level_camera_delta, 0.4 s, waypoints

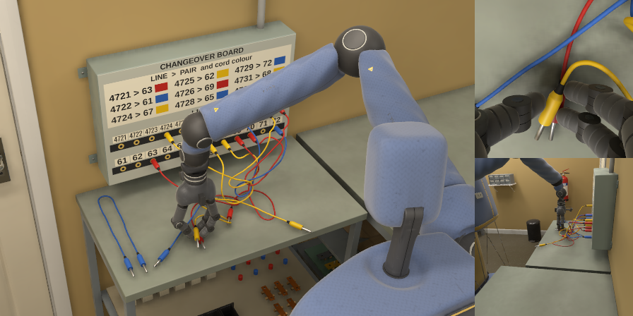R -74 1280 1375, 1 100 -2, 89 0 45, 14, tips 0 -20 176, 15 19 177, -15 14 178. Base. Camera 1312, 2 60 80, 100 -3 0

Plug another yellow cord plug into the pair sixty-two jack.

R500500498495505497501t500498501i500498501m500499500 B500500500
